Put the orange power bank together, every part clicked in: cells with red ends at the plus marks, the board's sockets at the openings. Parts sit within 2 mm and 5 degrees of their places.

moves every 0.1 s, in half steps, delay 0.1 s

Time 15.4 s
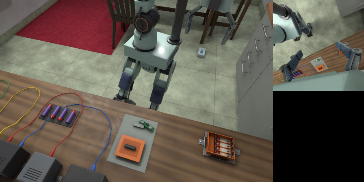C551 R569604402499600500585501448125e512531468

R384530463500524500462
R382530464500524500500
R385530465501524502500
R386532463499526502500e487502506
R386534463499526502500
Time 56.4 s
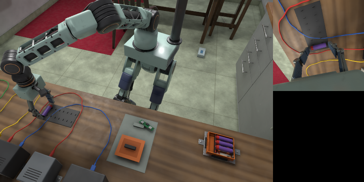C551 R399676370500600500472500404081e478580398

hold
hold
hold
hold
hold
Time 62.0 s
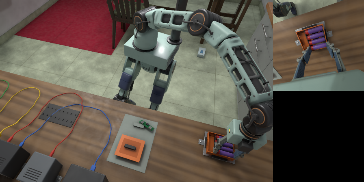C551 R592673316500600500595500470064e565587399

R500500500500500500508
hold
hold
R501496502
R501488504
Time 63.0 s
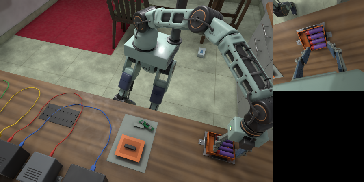C551 R592671317500600500595500470072e566585400

hold
hold
hold
hold
hold
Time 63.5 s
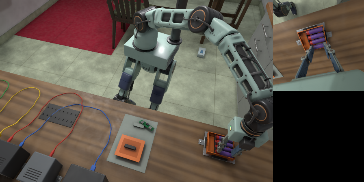C551 R592671317500600500596500470042e566585400

R498504499
R498512501
R500520500
R502522499
R500524500
hold
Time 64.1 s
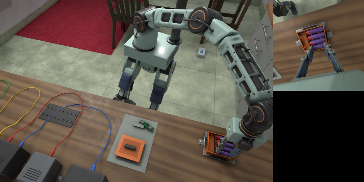C551 R592673317500600499596500470042e566586399

hold
R500498500
R497480503500502500500
R473464514492506502500
R442460530485512504525
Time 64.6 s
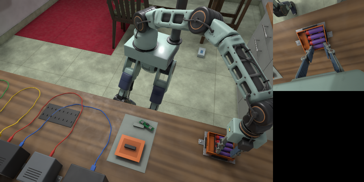C551 R592672317500600500595500470042e566585400

R419470543483514507500e501400581
R404482551484516509500e498410582
R399490555484514509500e489424574
R397494555486514508500
R399498555486514510500
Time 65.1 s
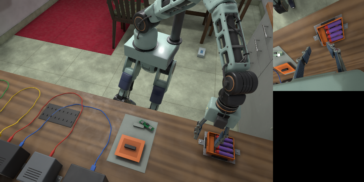C551 R571665328494599484591499459067e565561420

R400500552486514510500
R401502554488512509500
R397504555488514509500
R400508552489514511500
R402512552489514511500
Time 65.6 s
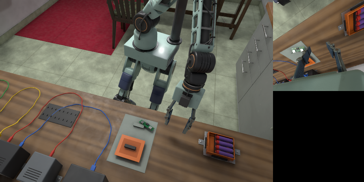C551 R546665341485595473586499449067e557547435

R407518548489514511500
R420520543488512509500
R449526526492508508500
R473528514495506505500
R491518505
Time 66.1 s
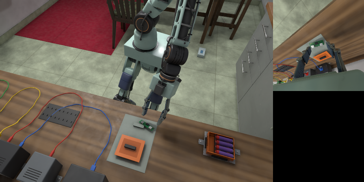C551 R521669355473589464580499439067e556545440

R499506502
hold
hold
R495512491502500501500
R489522484
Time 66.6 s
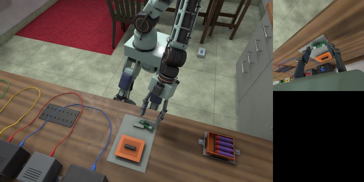C551 R520672355472589464579500438067e558546439

R489526484502500501500
R493520489
R496514495
R497506497
hold
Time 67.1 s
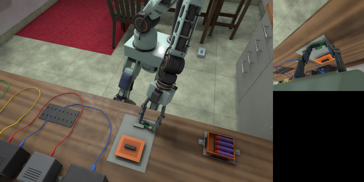C551 R518677352471589465579502438067e559549432

hold
R500500500500500500481
hold
hold
hold
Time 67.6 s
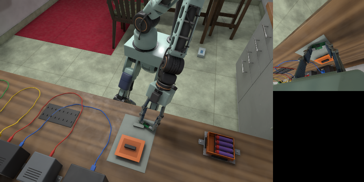C551 R518677352471589465579502438057e558549432

hold
hold
hold
hold
R500478500
R504458499502504499500
